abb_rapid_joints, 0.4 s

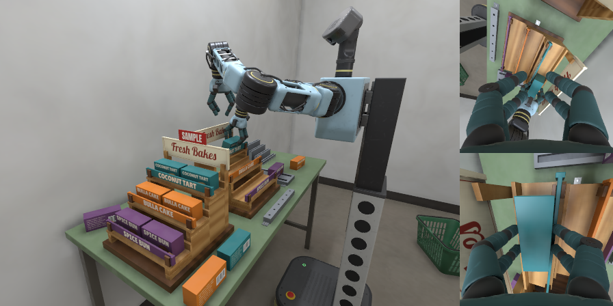R joints 93 -1 -97 75 79 -80 -102, 512 83 229, 28 0 -96, -96 0 -28, 48, tips 18 -33 131, 19 32 131, -19 32 131, -19 -33 131. L joints 103 69 -76 106 109 -101 -116, 444 280 407, 9 -22 -97, 93 38 0, 28, tips 19 22 131, 19 -22 131, -19 -22 131, -19 22 131. Torso joints 759. Base. Camera -95 1050 532, 52 -80 -31, -84 -55 0
T_ROB_R: MoveAbsJ [93.1,-1.0,-97.5,74.9,78.9,-79.8,-102.3], vmax, fine, tool0;
T_ROB_R: g_MoveTo 48.4;
T_ROB_R: Set_thumb [18.3,-32.7,130.8];
T_ROB_R: Set_index [18.6,31.9,130.8];
T_ROB_R: Set_middle [-18.6,32.0,130.7];
T_ROB_R: Set_ring [-18.6,-32.6,130.8];
T_ROB_L: MoveAbsJ [103.1,69.1,-76.4,105.6,108.7,-100.9,-116.4], vmax, fine, tool0;
T_ROB_L: g_MoveTo 27.7;
T_ROB_L: Set_thumb [18.5,22.0,131.1];
T_ROB_L: Set_index [18.6,-21.8,131.4];
T_ROB_L: Set_middle [-18.6,-22.1,130.9];
T_ROB_L: Set_ring [-18.6,22.1,130.8];
Set_torso [758.6];
Set_base [0.0,0.0,0.0];

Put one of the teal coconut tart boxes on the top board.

T_ROB_R: MoveAbsJ [94.5,-0.5,-96.3,76.3,79.8,-81.4,-101.8], vmax, fine, tool0;
T_ROB_R: g_MoveTo 52.3;
T_ROB_R: Set_thumb [18.3,-34.7,130.8];
T_ROB_R: Set_index [18.6,33.2,130.8];
T_ROB_R: Set_middle [-18.6,33.3,130.8];
T_ROB_R: Set_ring [-18.6,-34.6,130.8];
T_ROB_L: MoveAbsJ [103.1,69.1,-76.4,105.6,108.8,-100.9,-116.4], vmax, fine, tool0;
T_ROB_L: g_MoveTo 27.1;
T_ROB_L: Set_thumb [18.5,21.6,130.7];
T_ROB_L: Set_index [18.6,-21.7,131.4];
T_ROB_L: Set_middle [-18.6,-21.5,131.0];
T_ROB_L: Set_ring [-18.6,21.8,130.7];
Set_base [0.1,0.1,0.0];
